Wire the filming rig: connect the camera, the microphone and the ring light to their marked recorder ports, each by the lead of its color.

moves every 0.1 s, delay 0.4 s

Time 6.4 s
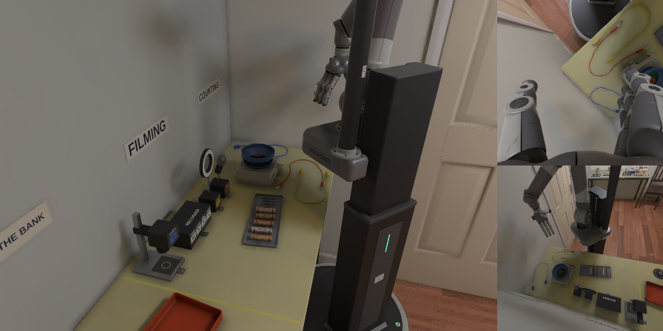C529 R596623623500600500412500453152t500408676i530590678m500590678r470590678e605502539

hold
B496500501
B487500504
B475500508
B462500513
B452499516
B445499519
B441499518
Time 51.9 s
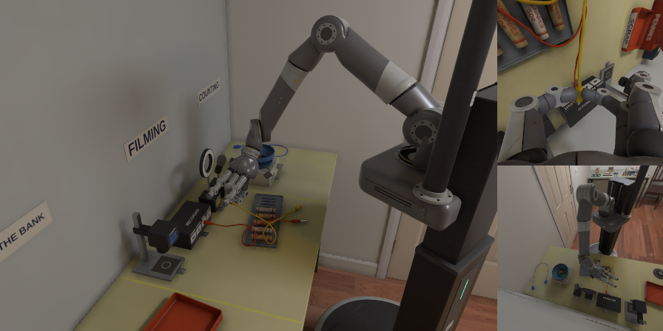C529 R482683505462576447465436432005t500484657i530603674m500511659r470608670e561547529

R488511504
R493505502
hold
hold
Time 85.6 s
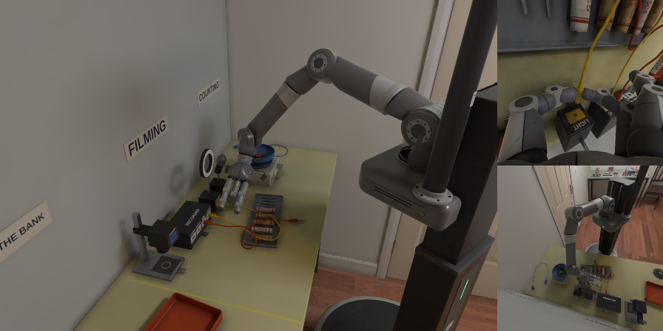C529 R483703531476582449491445417005t500483657i530594676m500512659r470595676e565573550

R497499500502500500500e497498496
hold
hold
R500499501
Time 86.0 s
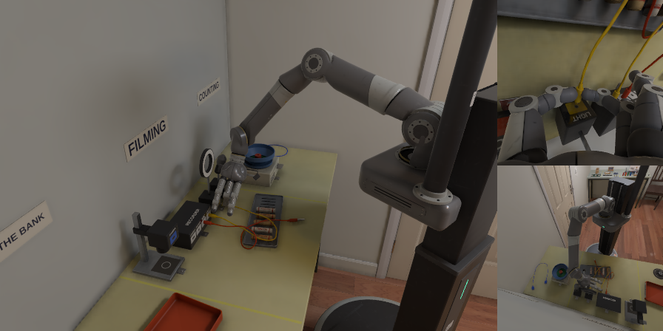C529 R476703532476587457490454412005t500483657i530594676m500512659r470595676e559571544

R499499501
R498499501
R498500500
R498500500
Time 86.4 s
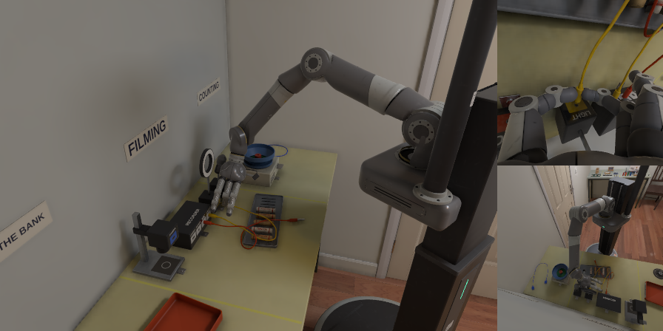C529 R476702532476588458490455411005t500483657i530594676m500512659r470595676e558570543

R498500501
hold
hold
hold
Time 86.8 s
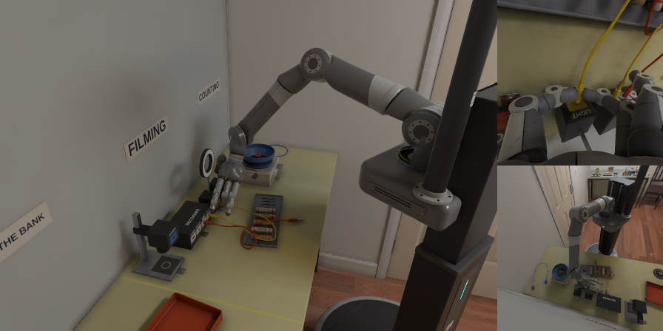C529 R475702533476588458490455411005t500483657i530594676m500512659r470595676e558571542

R499500501
R497500501
R496500501
hold
R497499501
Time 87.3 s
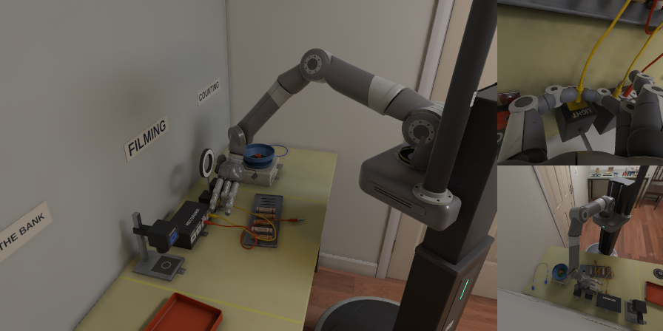C529 R474702533476588458490455411005t500483657i530594676m500512659r470595676e557571542

hold
hold
hold
R497500501500500501500
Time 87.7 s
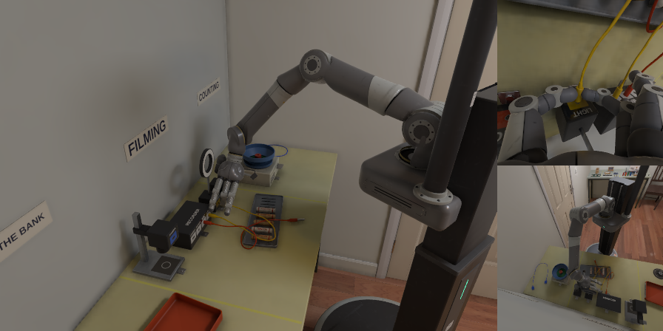C529 R474702533476588458490455411005t500483657i530594676m500512659r470595676e557572542

R496500501500500502500
R496499501501500503500t500509495m500487494
R496499501501501503500
R495499501501501503500
R495499501500500503500
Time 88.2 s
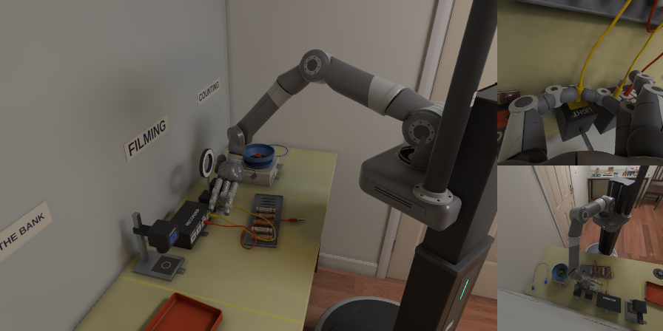C529 R474702533476588458490455411005t500483657i530594676m500512659r470595676e557572542

R495499501500500502500
hold
R495498501
hold
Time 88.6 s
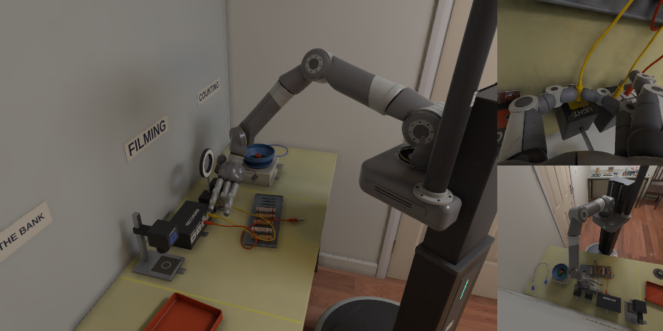C529 R473703533472587459492456411005t500483657i530594676m500511659r470595676e559571544

hold
R495497500
R495496500
R494496500
R493495499
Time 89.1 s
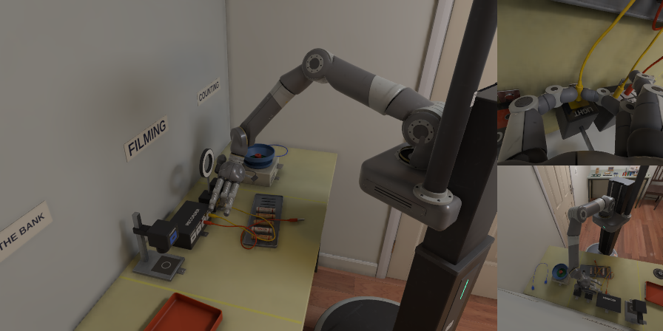C529 R473703533471587459492456411004t500483657i530594676m500511660r470595676e559572545

hold
hold
hold
R496497500t500505497m500494497
R498497500t500500499m500499500
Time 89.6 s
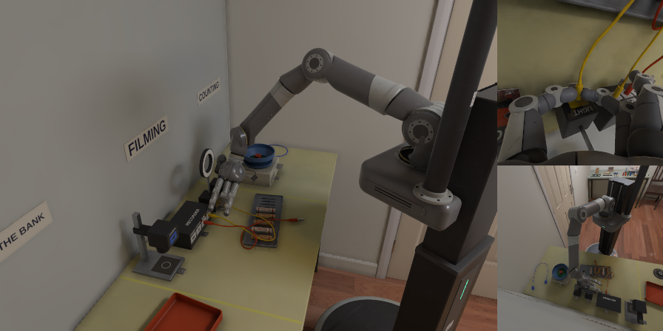C529 R473702533471587459493456411005t500483658i530594676m500511660r470595676e559571544

Rt500498500m500501500
R498498500t500497500m500503500
Rt500496500m500504500
Rt500492500i500509496m500510500r500507497
Rt500492501i500519490m500508500r500522487
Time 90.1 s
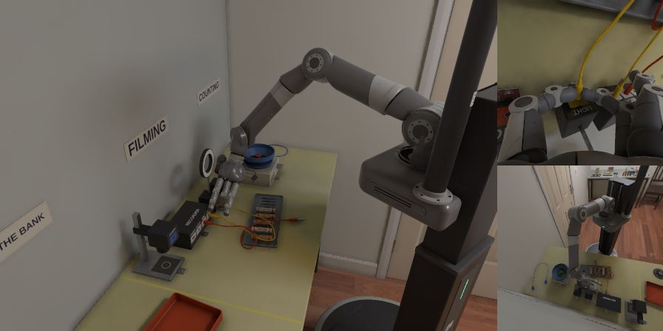C529 R473702533471587460493456411005t500482658i530594676m500511660r470594677e560571545

Rt500493501i500520489r500520488
Rt500495500i500516489r500522485
R501500501t500497500i500512491
R506500499i500505496r500509493
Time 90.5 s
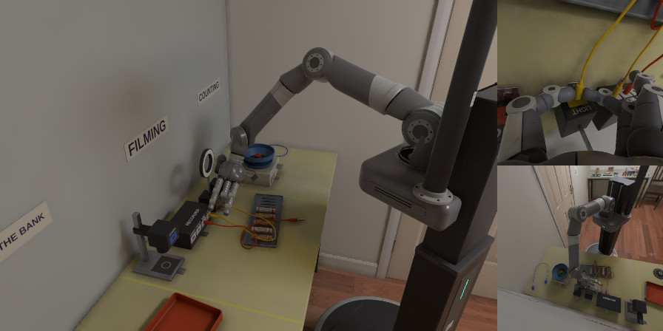C529 R473702533471587459493456411014t500478658i530596675m500516660r470595676e560571545

R510501497t500499500i500509492
R510501497t500503500i500505496
R509502497500501498500t500504500i500504496
R506501498501502495500t500504500
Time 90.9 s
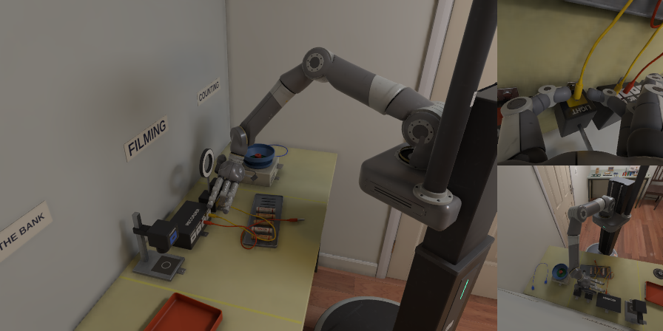C529 R473702533470587460492456411025t500472658i530617664m500521660r470621660e560571545

R504501498502503494500
R502500499502503495500
R502500500502502496500
hold
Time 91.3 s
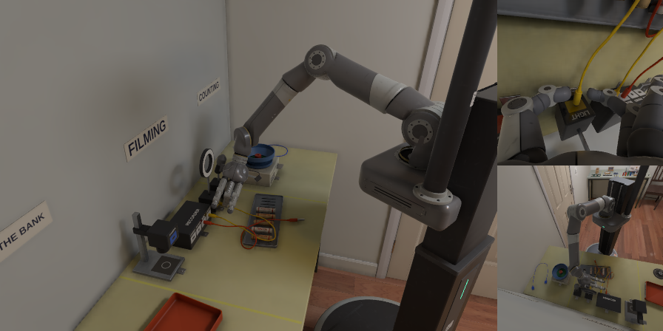C529 R476702532471587460492456411025t500473658i530623659m500521660r470624657e561569545

R500500500500500499500
hold
hold
Rt500504500m500495500
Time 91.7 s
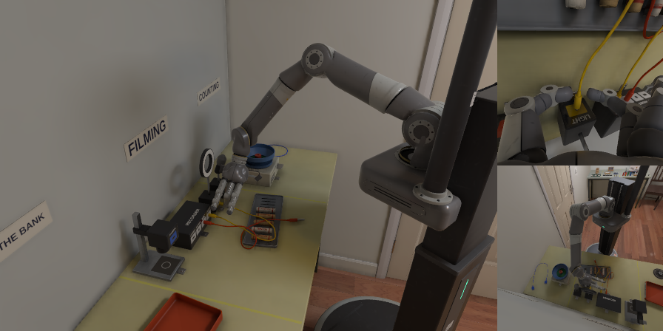C529 R478703532476590463484459410022t500476658i530625657m500521660r470624657e558566541

hold
Rt500504500m500495500
Rt500504500m500495500
Rm500495500
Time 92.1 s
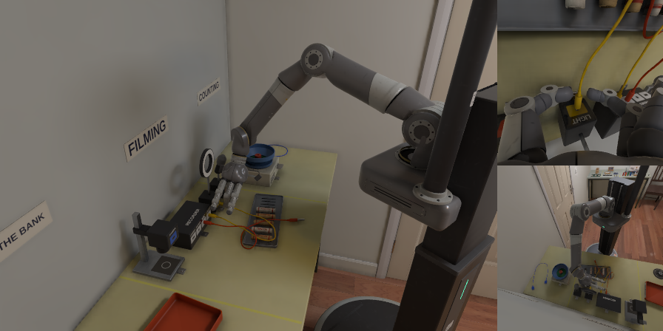C529 R478703532477590463484459410022t500476658i530625657m500521660r470624657e557566540

Rt500504500m500495500
Rt500504500m500495500
Rt500504500m500495500
Rt500505500m500496500
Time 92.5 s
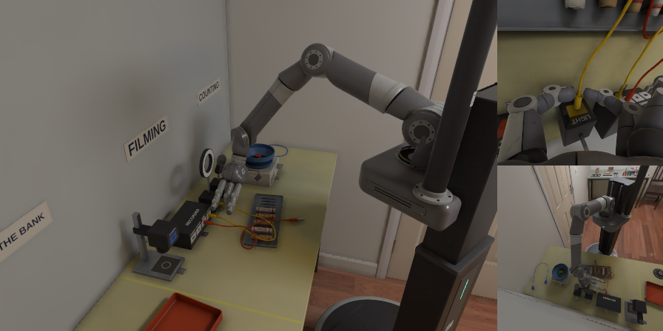C529 R478703532477590463484459410012t500480658i530625657m500516660r470624657e557566540

Rt500505500m500497500
Rt500500499m500499499
Rt500501498i500498502m500496497r500499501
Rt500502497i500494506m500493496r500495504
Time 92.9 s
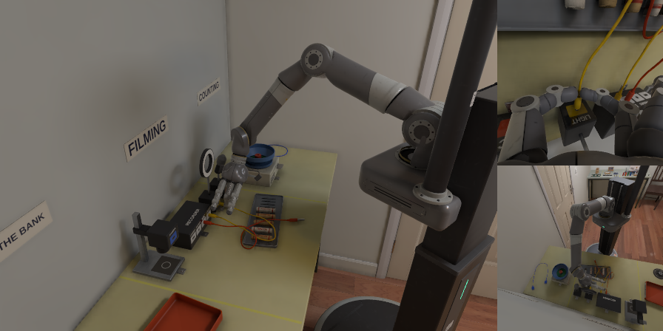C529 R478703532477590463484459410001t500484658i530625657m500509660r470624657e557566540

Rt500503497i500493506r500493506
Rt500504497i500492506m500493496r500493506
R500499500t500505497i500492506m500492496r500492506
R499498501i500492506r500492506
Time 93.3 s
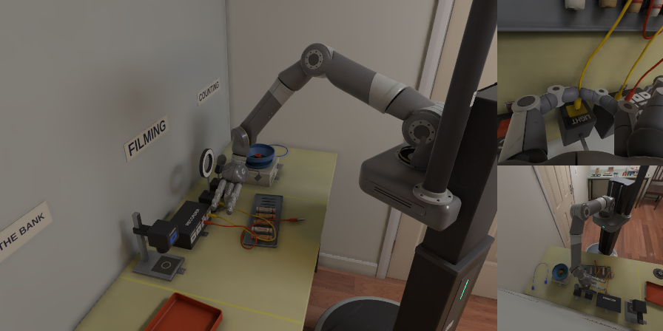C529 R478703532477590463484459410000t500486658i530624657m500508660r470624658e557566540

R497496501t500506497i500492505r500492506
R496495501i500492505m500491495r500492505
R495495502t500507496i500492505m500490494r500494504
R493496503i500492505m500489494r500498501
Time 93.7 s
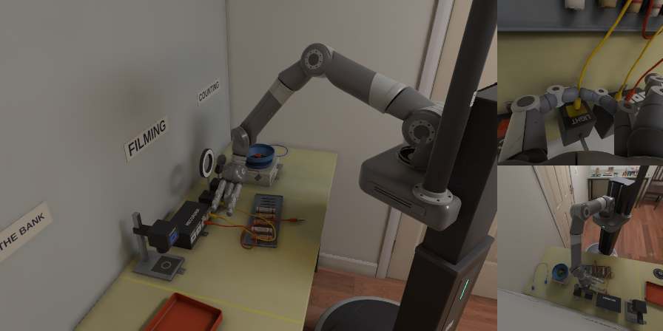C529 R478703531477590463484459410000t500485658i530614665m500507660r470614666e557566540

R491497504i500492504r500497502
R490498504t500508495m500488493
R490498504i500496502
R489498504i500496502r500499500
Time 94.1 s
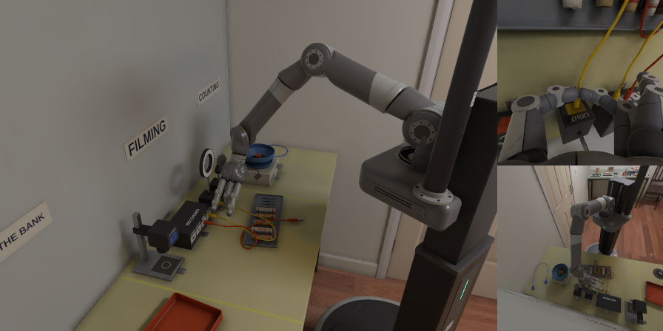C529 R478701531478590463484459410000t500485658i530605672m500507660r470606671e557566540

R487498505
R485498506
R484498506i500499500r500497502
R498502500500500500500r500495502
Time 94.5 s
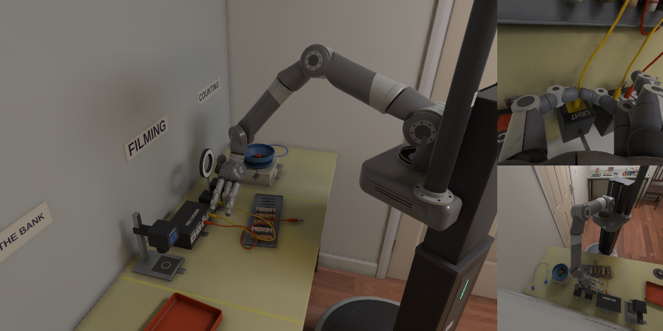C529 R477701532478590463483459410000t500485658i530598675m500507660r470604673e557567539

hold
hold
Rt500508496r500496501
hold
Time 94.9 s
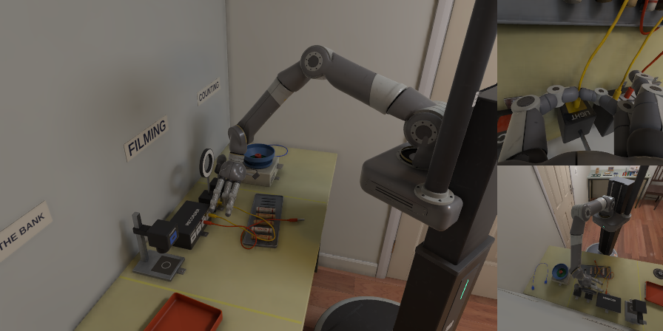C529 R477701532478590463483459411000t500485658i530594677m500507660r470602673e556568539

hold
R499500501
R500500501
hold
R501500500
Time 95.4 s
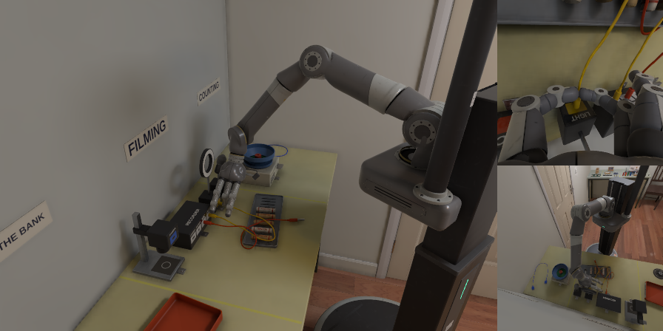C529 R477702532479590462483459411000t500485658i530594676m500507660r470595676e556567539

R500500500
R499500501
R498500501
R497500501
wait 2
R499500501t500506496i500503499m500490494r500503499
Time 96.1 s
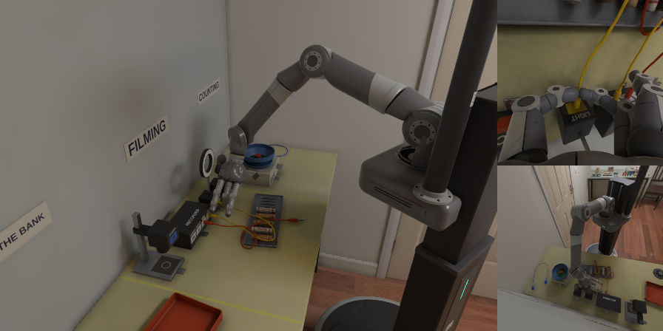C529 R477702532479590462483459411000t500486658i530594676m500507660r470594676e556567539

R501500500t500500498i500514493m500500497r500512494
R502500500t500493499i500521487m500510499r500522488
Rt500491500i500524484m500514500r500521487
Rt500491501i500518487m500514502r500516489
Rm500507501r500511491
Rt500498500i500504496
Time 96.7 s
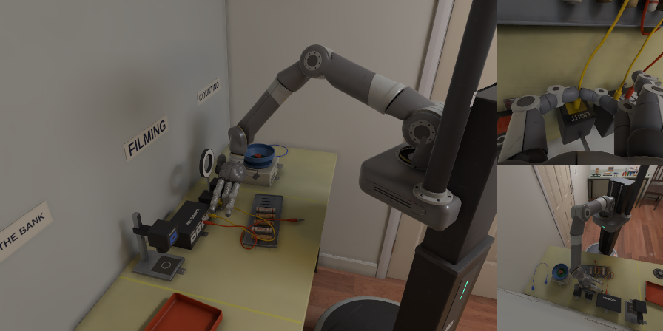C529 R477702532479590463483459411000t500485658i530602673m500508659r470601673e557567539

hold
Ri500501499
hold
hold
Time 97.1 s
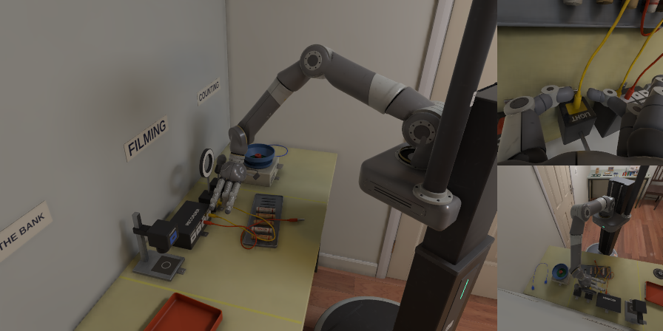C529 R477702532479590462483459411022t500477658i530623658m500522660r470622659e557567540

R504494501
R507489503
R510486503500503500500
R512487501500506499500
R513492499501512499500
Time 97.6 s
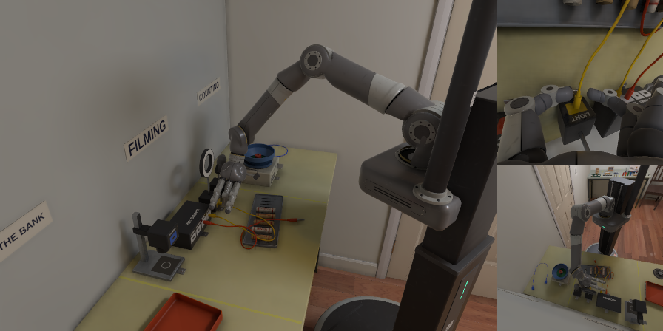C529 R477702532479590462483459411022t500476658i530625657m500522660r470624657e557567540

R513496498502518498500
R516497496502524498500
R518496494503528497500
R520496495503530496500
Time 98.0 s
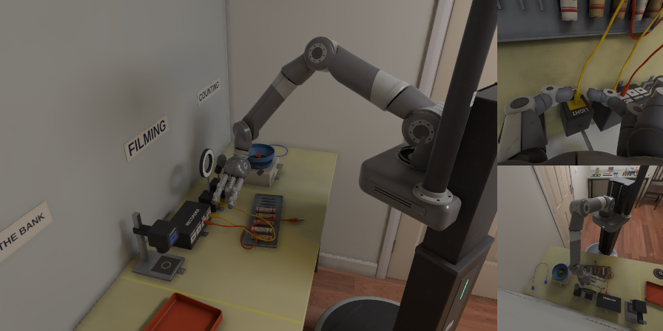C529 R481697533477590463480459411022t500476658i530625657m500522660r470624657e560560540

R520496494502530496500
R520497494502530496500
R520496494502529496500
R520496494501529496500
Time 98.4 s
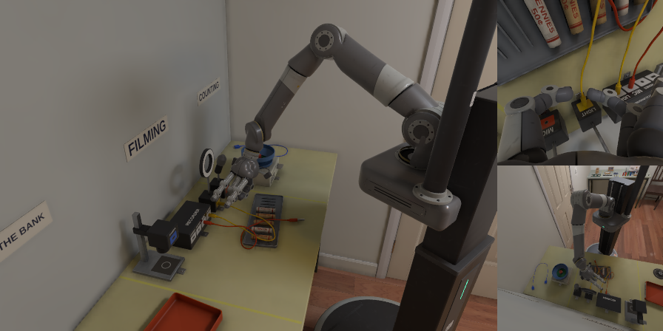C529 R487695532470592474452462421022t500476658i530625657m500522660r470624657e564550535

R519497494500530496500
R519497494500530495500
R519497493500530495500
R519497493500530495500
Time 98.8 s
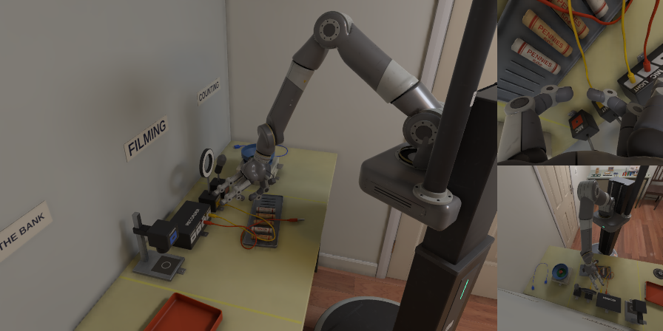C529 R497693529468595494416469456022t500476658i530625657m500522660r470624657e563540524

R520497494499529495500
R520497493499529495500e488501444
R519498493499530496500e490505446
R519499494498530496500e491509447
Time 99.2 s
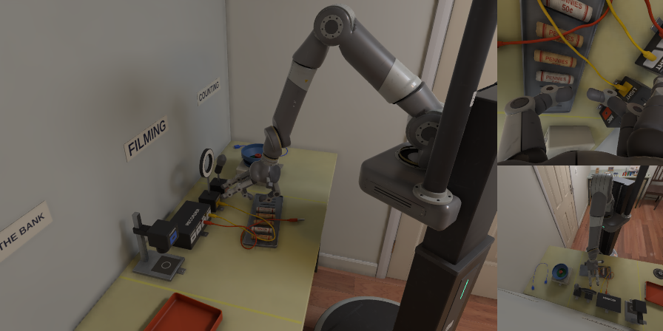C529 R506692527474596507403474499022t500476658i530625657m500522660r470624657e559534507

R519499493498530496500e492511451
R519499493498530496500e494511457
R519500492497530497500e495512464
R518502492497530498500
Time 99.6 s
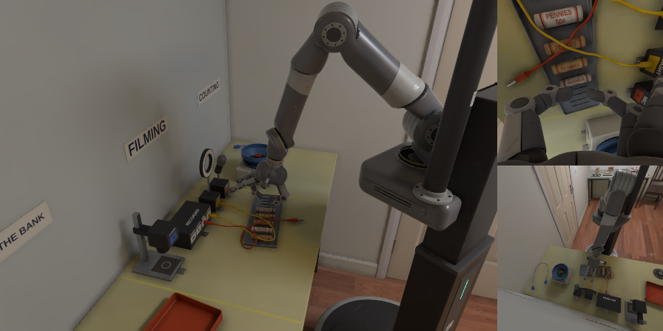C529 R515691524485598514412481544022t500476658i530625657m500522660r470624657e554534484

R518503492497530499500
R517503492497530499500
R516503491497530499500
R516504491497529500500
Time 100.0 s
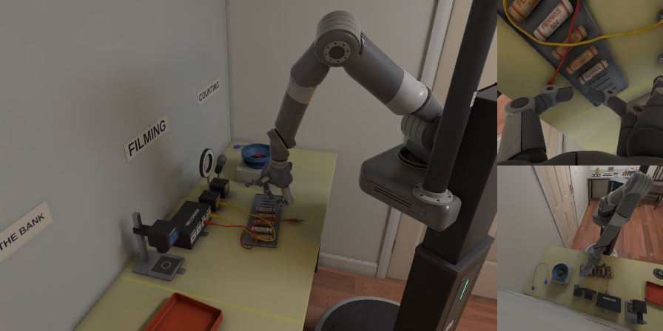C529 R523690522496599515437486576022t500476658i530625657m500522660r470624657e552538466

R516504492497528501500e498506492
R513503493498524501500e499505494
R510504494498518501500e498503498
R506510497499511501500
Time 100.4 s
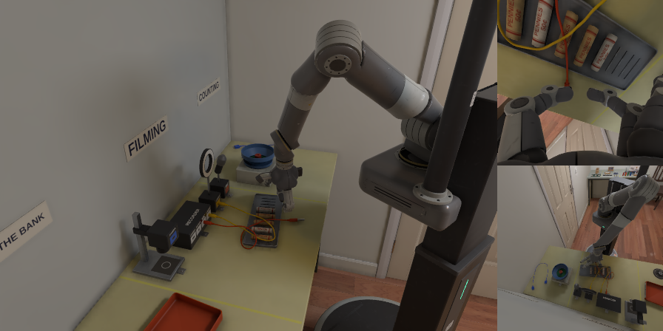C529 R531691518503599510479491597022t500476658i530625657m500522660r470624657e551542458

R504515499499505500500
R501514500
R500510500500500500500
R500505500
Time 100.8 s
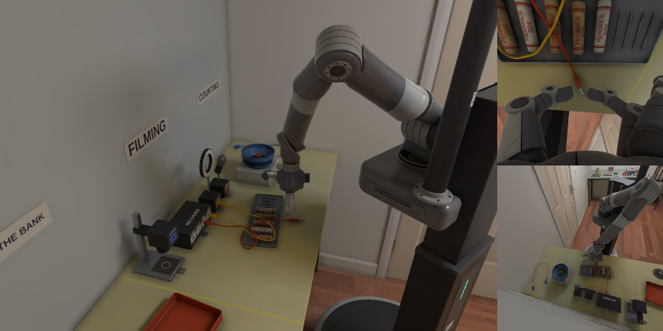C529 R537693514504600504522495597022t500476658i530625657m500522660r470624657e550544456

hold
hold
R501506500500498500500
R502511499500496500500
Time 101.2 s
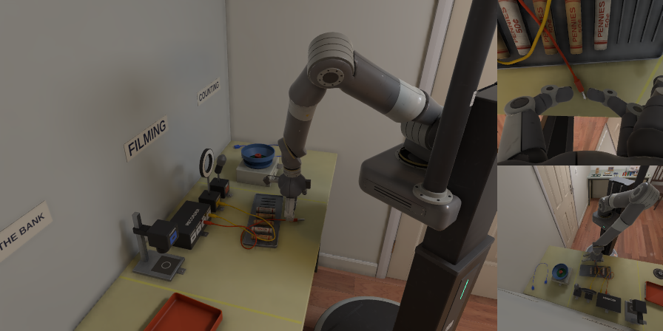C529 R538699514505600503527496596022t500476658i530625657m500522660r470624657e547548458

R502511500500497500500
R501509500500498500500
R501508500
R500508500
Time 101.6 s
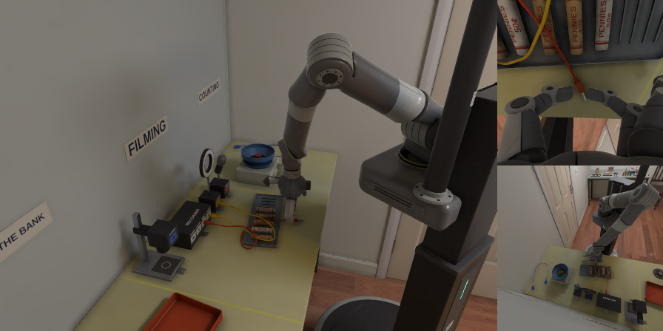C529 R538700513505600503525496597022t500476658i530625657m500522660r470624657e546549458

R500508500
R500506500
R500503500
hold
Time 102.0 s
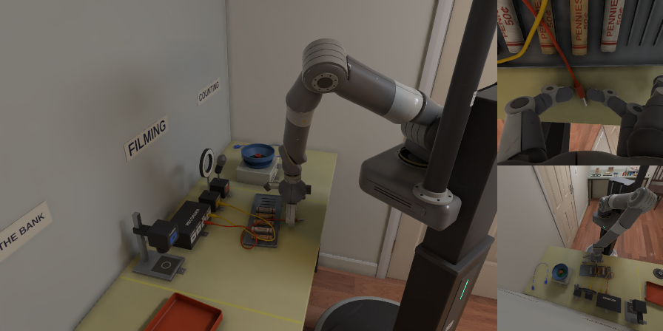C529 R539705513505600503522496598022t500476658i530625657m500522660r470624657e544552460

hold
R500502501t500504500m500495500
R500503501
R500503501t500504501m500495500
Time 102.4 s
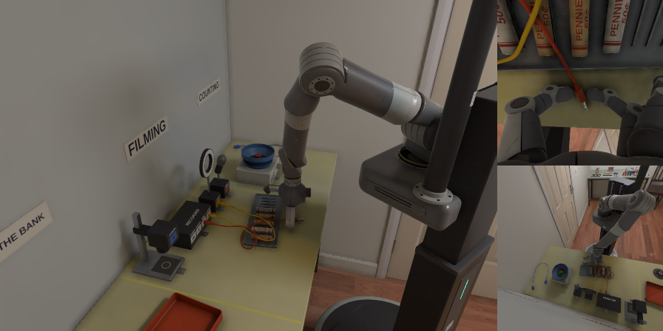C529 R539708513505600503522496597022t500477657i530625657m500522660r470624657e543554461

Rm500495500
Rt500502501m500496500
Rt500498501m500499500
Rt500503499i500496503m500493496r500497503
Rt500508496i500493506m500486491r500493506
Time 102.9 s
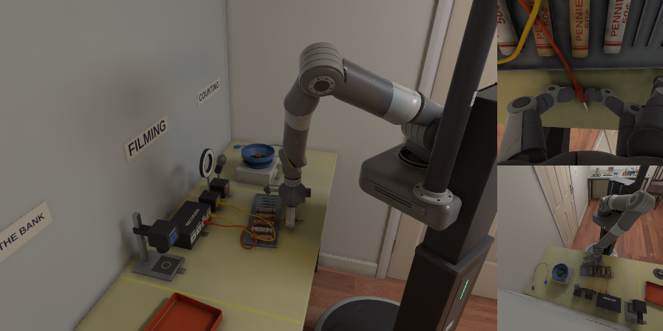C529 R539708513504600503522496598014t500480656i530625657m500517660r470624657e543554461

Rt500511494i500493506m500481488r500493506
Ri500492506m500483490r500492506
Rt500512495i500492506m500482490r500492506
Ri500492506m500482491r500492506
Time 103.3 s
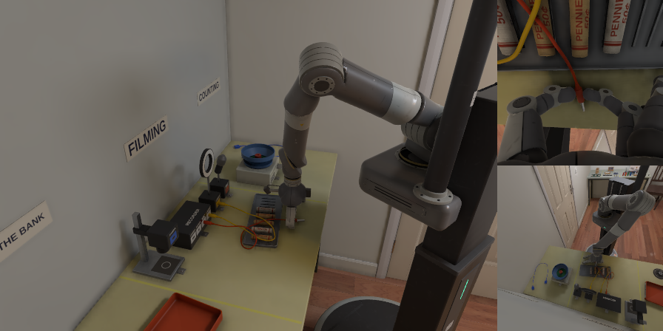C529 R539708513504600503522496598011t500481656i530624658m500514659r470624657e543554462

R500499499t500512495i500492505r500492505
R500490499t500512495i500492505m500481490r500492505
R500481499t500513494i500492505m500480488r500492505
R501476500i500492505m500479487r500492505
